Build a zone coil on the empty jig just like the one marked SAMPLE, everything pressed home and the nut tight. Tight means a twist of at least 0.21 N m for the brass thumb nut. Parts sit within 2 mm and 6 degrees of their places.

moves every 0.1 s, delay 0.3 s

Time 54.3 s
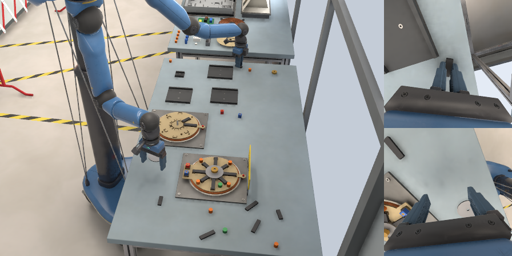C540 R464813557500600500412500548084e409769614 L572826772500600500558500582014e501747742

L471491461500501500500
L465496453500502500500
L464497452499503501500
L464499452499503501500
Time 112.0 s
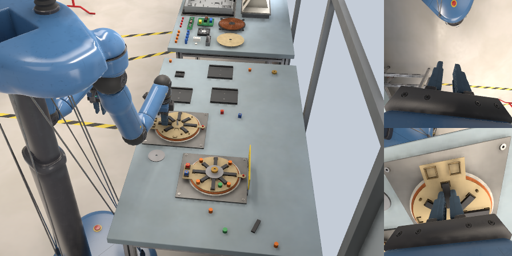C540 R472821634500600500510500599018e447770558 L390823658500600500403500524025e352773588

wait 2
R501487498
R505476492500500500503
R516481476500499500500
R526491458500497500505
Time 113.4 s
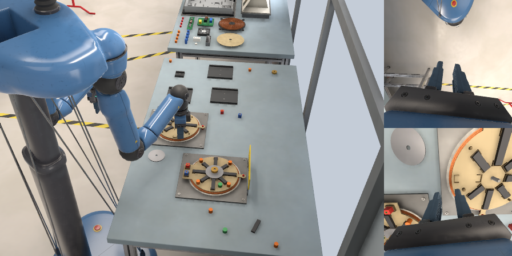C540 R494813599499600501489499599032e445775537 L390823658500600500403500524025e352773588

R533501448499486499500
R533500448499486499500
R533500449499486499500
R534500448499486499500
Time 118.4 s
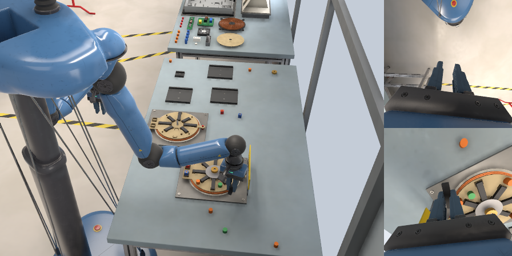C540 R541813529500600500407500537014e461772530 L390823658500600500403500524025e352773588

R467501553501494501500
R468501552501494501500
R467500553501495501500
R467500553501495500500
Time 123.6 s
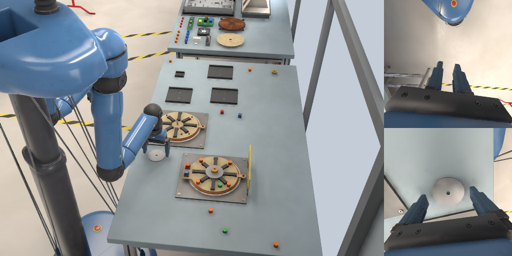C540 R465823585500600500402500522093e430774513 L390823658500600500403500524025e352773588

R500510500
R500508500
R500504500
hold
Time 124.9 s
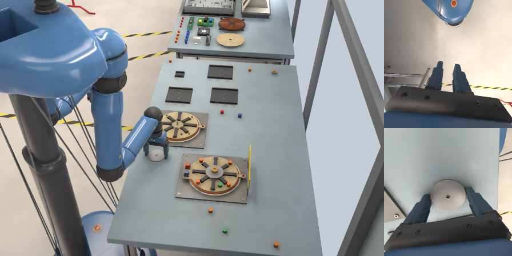C540 R464828585500600500402500522073e430774513 L390823658500600500403500524025e352773588

R500500500500500500490
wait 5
R502490504
R505480510500501500500
R512478524500502500500
R519482538500503500500
R522485546499505500500
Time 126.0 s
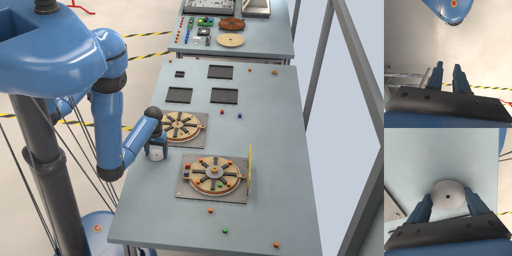C540 R465825586500600501402500522073e431774515 L390823657500600500403500524025e352773588

R523488548500505500500
R523489549500505500500
R523489548500505500500
R523490546501505500500
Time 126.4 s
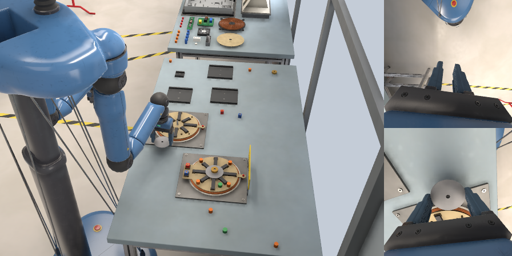C540 R473817603500600500404500528073e441775535 L390823658500600500403500524025e352773588

R521492543501504500500
R516498532
R510504521
R504504509
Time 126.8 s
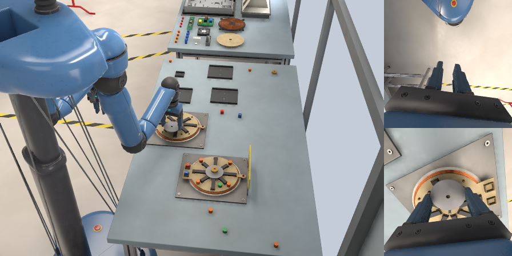C540 R483813624500600500406500535073e451770556 L390823658500600500403500524025e352773588

hold
R500499499
hold
R500500500
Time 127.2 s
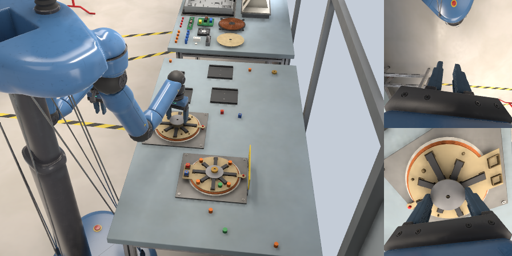C540 R487814632500600500406500535073e453768561 L390823658500600500403500524025e352773588

R500501501
R500502501
R500503500
R500504500
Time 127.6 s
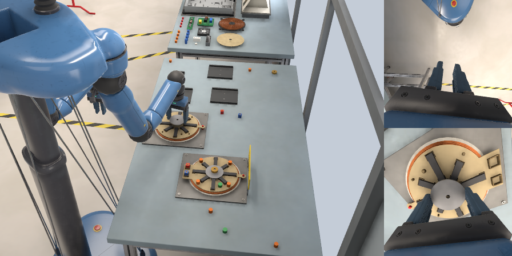C540 R487814632500600500406500535073e453768561 L390823658500600500403500524025e352773588

R500506500
R500508500
R499509500
R499507499
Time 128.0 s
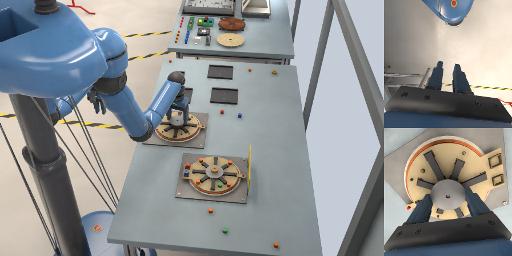C540 R487816632500600500406500535073e453768561 L390823658500600500403500524025e352773588

R500504499
hold
R500501500500501500500
hold
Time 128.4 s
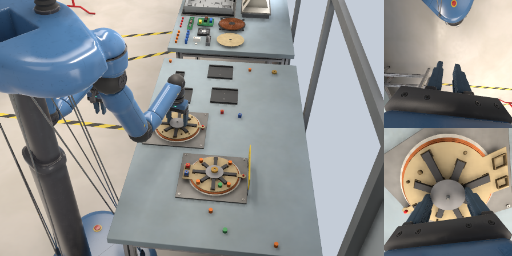C540 R487819632500600500406500535073e453769560 L390823658500600500403500524025e352773588

R500501500500500500500
R500501500500500500513
hold
R500500500
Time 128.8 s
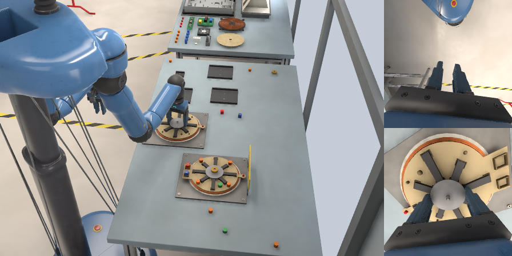C540 R487819632500600500407500536073e453769560 L390823658500600500403500524025e352773588

hold
hold
hold
hold
hold
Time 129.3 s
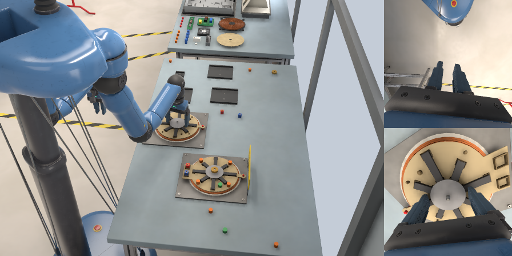C540 R487819632500600500407500536086e453769560 L390823658500600500403500524025e352773588

R501488497 L495496512501500499504
R505478493500501500500 L490491526503499499510
R517479480500506500500 L485486539506497498500
R529486465500511500500 L481483549508496498517
R535491457500515500500 L478481552505494499500
R536493455499517500500 L477480553502491500506
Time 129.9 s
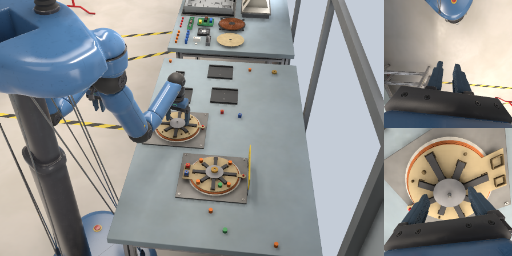C540 R490812628500600500408500540086e453769558 L386819668502600505402501522033e356774592

R536493456499518500500 L477480553501490501500
R536493456500518500500 L477481553500490501503
R535494456500516500500 L475481552500490501500
R533495459499514500500 L473480550500490500500
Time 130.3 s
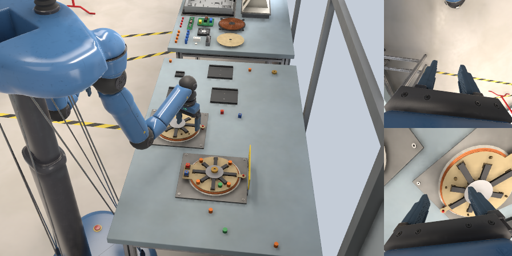C540 R504809611500600500419500558086e456771550 L377812688503599510401501512048e362775609

R525501469499509500500 L470480547500490500500
R515507481 L466480546501491501500
R507506492499501499500 L462480543501491501500
R502502498 L459480541500490500500
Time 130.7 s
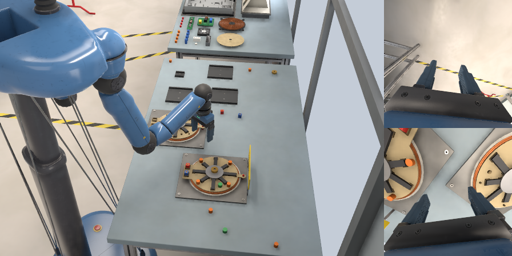C540 R520807592499600501435499576086e459771545 L364803713501600510400501495051e362771632

L457481538500490500500
L456481537501490500500
L456481536501491500500
L457481535500492500500
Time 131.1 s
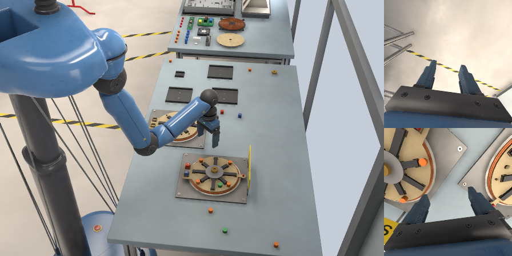C540 R522809590500600500435500576086e459771545 L346794731499600509402501480051e356763651

L460483532497493500500
L463485528493495499500
L469491524494497499500
L477497518497499500500
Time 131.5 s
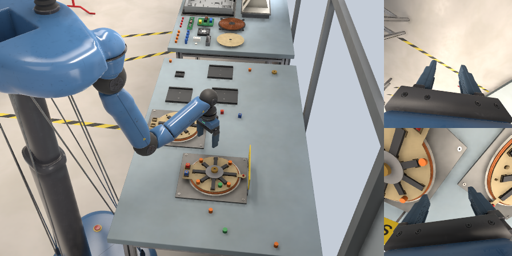C540 R522809590500600500435500576086e459771545 L329787745499600508405502469051e346749667

L487501511499500500500
L496500504
hold
hold
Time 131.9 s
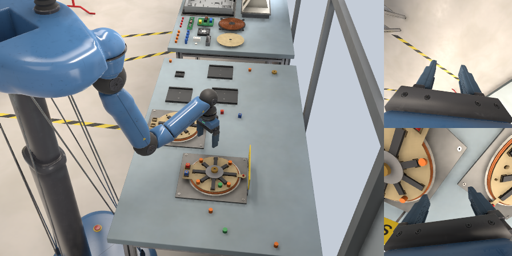C540 R521809590500600500435500576086e459771545 L316784754500600500406500466051e339734678

hold
B500501499
B500504496
B500507491
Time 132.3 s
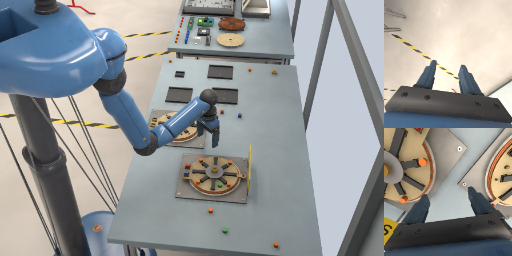C540 R522809590500600500435500576086e459771545 L316784754500600501406500466051e339734678

B500511486
L499501501 B500514482
L499501501 B500518478
B501521474
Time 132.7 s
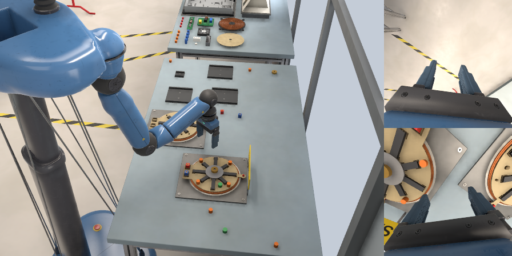C540 R521809589500600500437500577086e457771545 L319784757500600501405500468051e340734681

B501524470
B501527466
B501531462
B501534458
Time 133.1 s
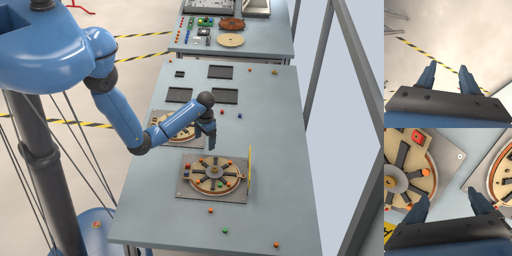C540 R517809584500600500444500583086e450771546 L329784769500600501403500476051e344734691

B502536454
B502539451
B502542448
B502544444
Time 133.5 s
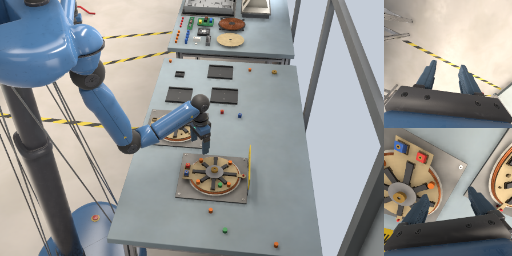C540 R510809578500600500455500589086e439771549 L348784786500600501401500488051e353734706

B503546442
B503548440
B503551437
B503552435
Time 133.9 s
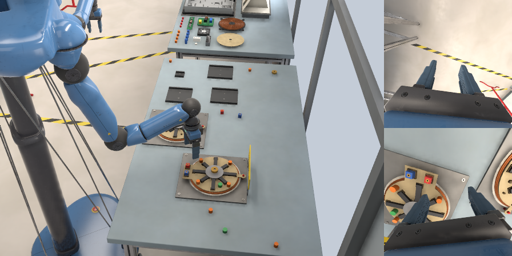C540 R501809572500600500468500595086e425771554 L371784801500600501400500503051e366734724

B503553433
B503554431
B504556430
B504557429
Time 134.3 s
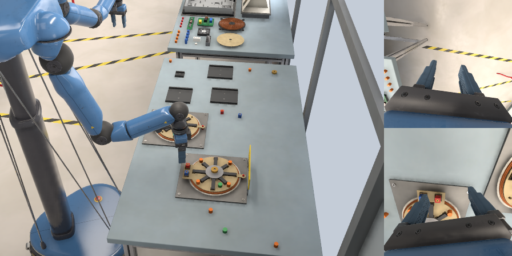C540 R488809567500600500487500599086e410771564 L406784817500600501403500522051e386734742

B504558428
B504558428
B504558428
B504558427
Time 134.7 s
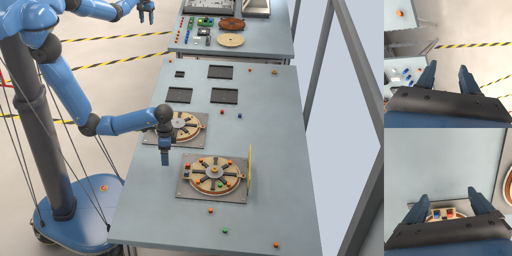C540 R473809564500600500509500600086e396771578 L447784826501600500410500543051e412734757

B504557427
B504557428
B503557428
B503556430
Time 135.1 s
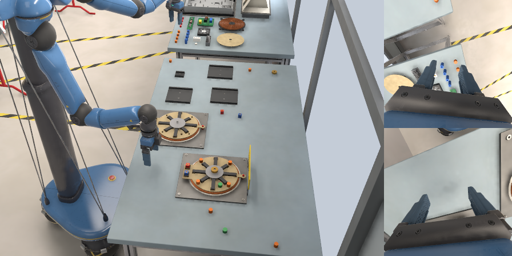C540 R458809564500600500531500595086e385771595 L490784825501600500422500562051e441734766

B504555431
B504553433
B503552435
B503550437
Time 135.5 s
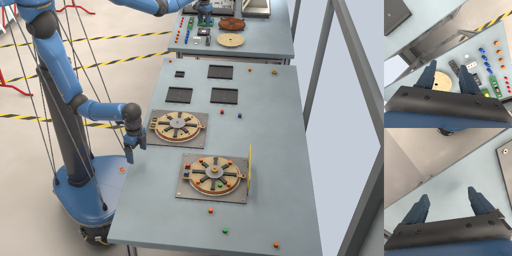C540 R442809568500600500551500586086e379771614 L531784816501600500437500578051e470734769

B503549439
B502546441
B502544444
B502542448
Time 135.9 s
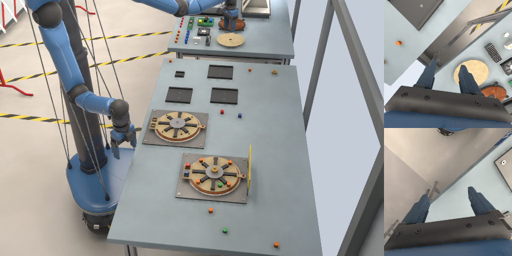C540 R430809573500600500567500574086e377771631 L566784799501600500454500589051e496734765

B502540451
B502536454
B501534458
B501531462
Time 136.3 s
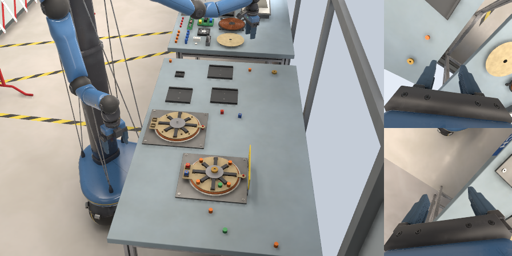C540 R420809581500600500579500562086e377771646 L592784780501600500469500595051e517734759

B501528465
B501524469
B500521474
B500518477
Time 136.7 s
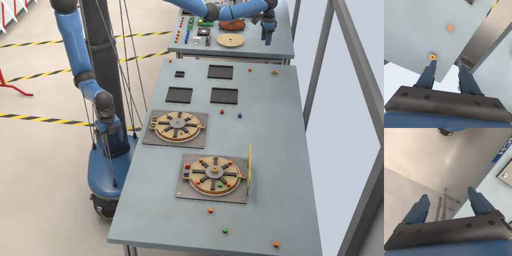C540 R414809587500600500586500551086e379771657 L610784763501600500481500598051e532734751

B500515481
B500511486
B500507491
B500504496
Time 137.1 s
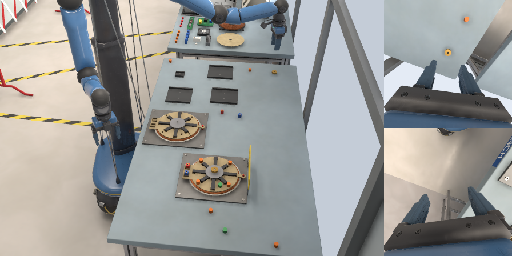C540 R410809591500600500590500545086e381771663 L619784751501600500489500599051e540734746

hold
hold
hold
hold
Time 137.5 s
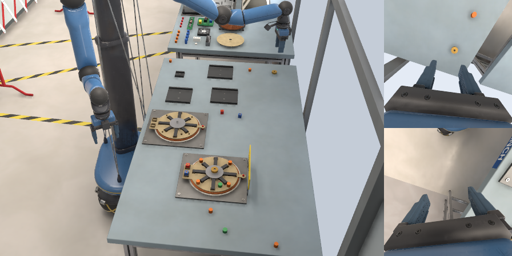C540 R409809592500600500591500543086e382771664 L622784748501600500492500600051e542734745

hold
hold
R500503500e500503500 L500503500e500503500
R500509500e500509500 L500509500e500509500
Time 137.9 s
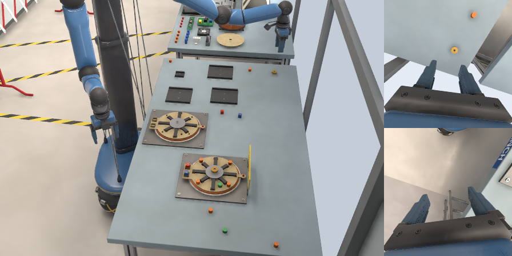C540 R409809592500600500591500543086e382771664 L622784748501600500492500600051e542734745

R500516500e500516500 L499515500e500516500
R500521500e500520501 L500520500e500520500
R500525500e499521501 L500525500e500521500
R500524500e499521501 L500525500e500521500
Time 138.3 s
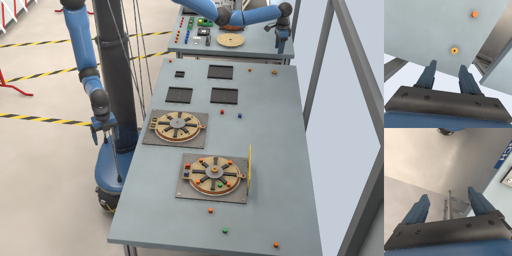C540 R409813592500600500591500543086e382775664 L622788748501600500492500600051e542738745

R499521501e500521501 L500521500e500521500
R499520501e500521500 L500519500e500521500
R500520500e500521500 L500519500e500521500
R500521500e500521500 L500521500e500521500
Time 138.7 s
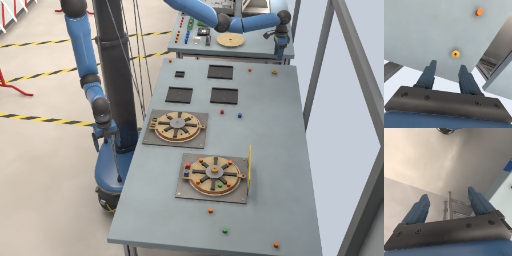C540 R409825592500600500591500543086e382785665 L622800748501600500492500600051e542747745

R500521500e500521500 L500521500e500521500
R500521500e500521500 L500521500e500521500
R500520500e500521500 L500520500e500521500
R500519500e500521500 L499519500e500521500
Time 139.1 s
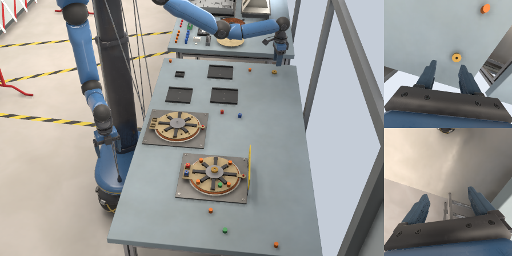C540 R409833592500600500591500543086e382794665 L622808747501600500492500600051e542757745

R500519500e500520500 L499519500e500521500
R500519500e500520500 L500519500e500520500
R500515500e500520499 L500515500e501519500
R500509500e500514499 L500509501e501514500
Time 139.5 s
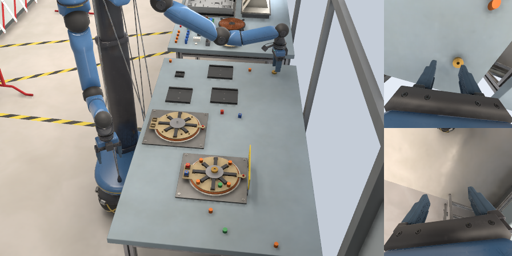C540 R409842592500600500591500543086e382803665 L622817747501600500492500600051e542766745

hold
hold
hold
hold
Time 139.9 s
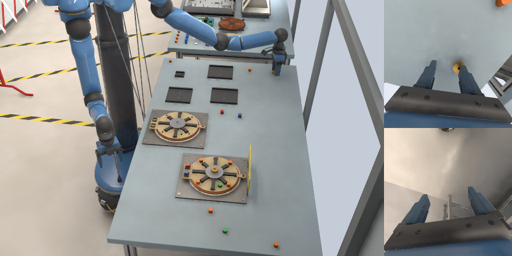C540 R409846592500600500591500543086e382809664 L622822748501600500492500600051e542772745

hold
L500498507500499500500
L499496514500498500500
L499497516500498500500
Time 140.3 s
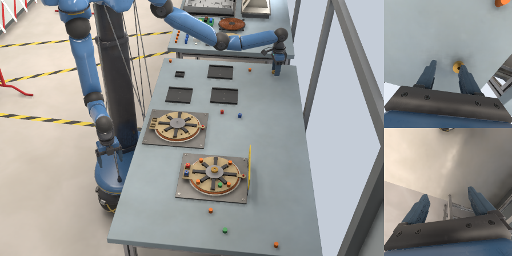C540 R409846592500600500591500543086e382809664 L622822748501600500491500600051e542771745

L500500513
L500500507500499500500
L500500502
hold
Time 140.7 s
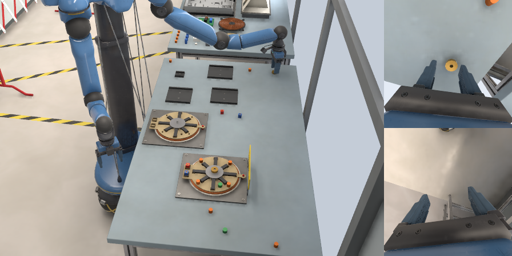C540 R409846592500600500591500543086e382809664 L622821754501600500489500599051e542771748

hold
L500505501500503500500
L500511502500506500500
L500513502
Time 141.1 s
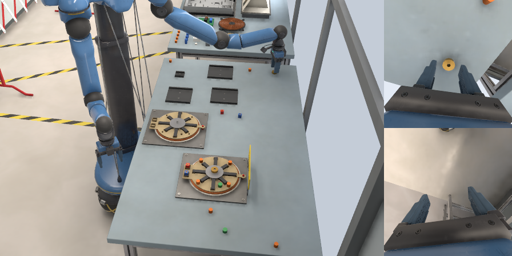C540 R409846592500600500591500543086e382809664 L622821754501600500488500599051e542771749

L500512501500502500500
L500507500
hold
hold
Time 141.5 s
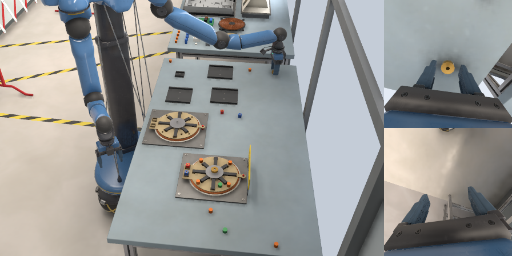C540 R409846592500600500591500543086e382809664 L622826755500600500494500600051e542771749

L499500500500500500460
L499500500500500500460
L500500500500500500460
hold
hold
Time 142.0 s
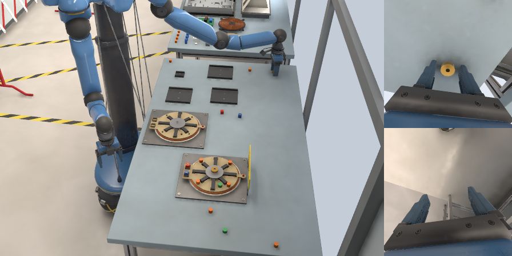C540 R409846592500600500591500543086e382809664 L622827755500600500495500600051e542772749

L500499500500500500461
hold
hold
hold
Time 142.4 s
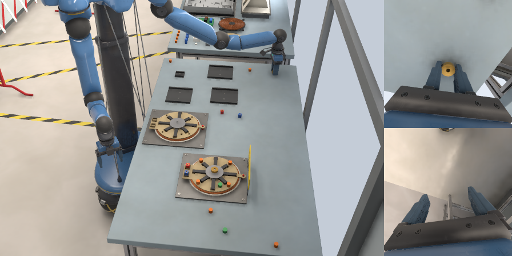C540 R409846592500600500591500543086e382809664 L622827755500600500495500600029e542771749

hold
L496489497500499500500
L490480493500497499500
L479482486500492497500
L470488480499487495500
L464493475499484493500
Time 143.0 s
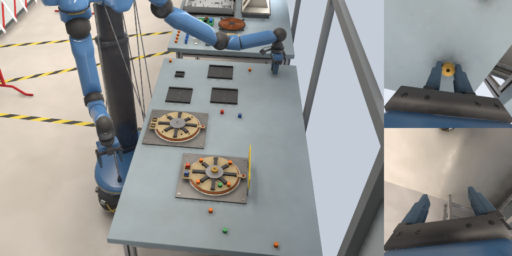C540 R410846592500600500591500543086e382809664 L620822753501600500493500600029e540774748

L459498472498481493500
L461504474497484494500
L471508481498490497500
L483508489499496499500
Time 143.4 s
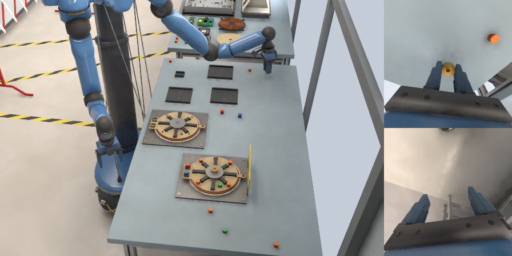C540 R409846592500600500591500543086e382809664 L605819743512599500470504595029e524791743

L493505495
hold
hold
hold
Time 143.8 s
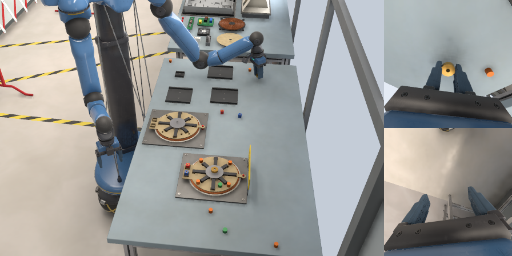C540 R409846592500600500591500543086e382809664 L597822737515599499462507592029e515798741

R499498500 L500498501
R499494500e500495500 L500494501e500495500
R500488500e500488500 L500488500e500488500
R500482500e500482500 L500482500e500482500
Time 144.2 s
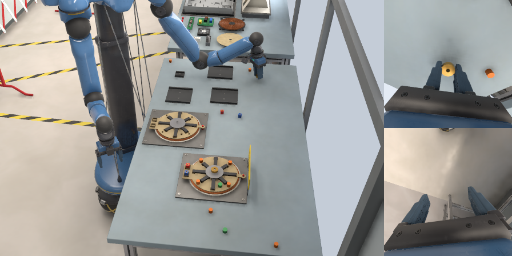C540 R409846592500600500591500543086e382809664 L597821737515599499462507592029e516798741

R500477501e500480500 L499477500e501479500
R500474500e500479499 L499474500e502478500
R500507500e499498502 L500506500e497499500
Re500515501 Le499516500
